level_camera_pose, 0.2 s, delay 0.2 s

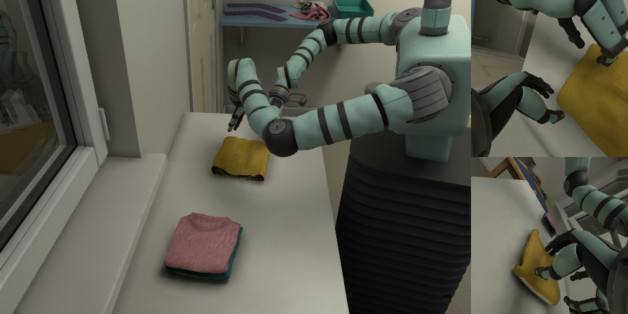R 103 672 1076, -34 90 -27, -23 -35 -91, 36, tips 12 15 105, 18 64 105, 3 64 105. L -4 664 1101, -35 89 -31, -23 -40 -89, 38, tips 12 -14 104, 18 -65 105, 3 -65 105. Base. Camera 1542, 1 58 82, 100 -1 0
R526668519466590473477465409036t500500500i500500500m500500500 L499666525465589469477460411038t500500500i500500500m500500500 B500500500

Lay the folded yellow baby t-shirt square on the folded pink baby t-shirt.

R527672524465588468477459412038m500501500 L501670530463586464478454414040t500501500i500499500
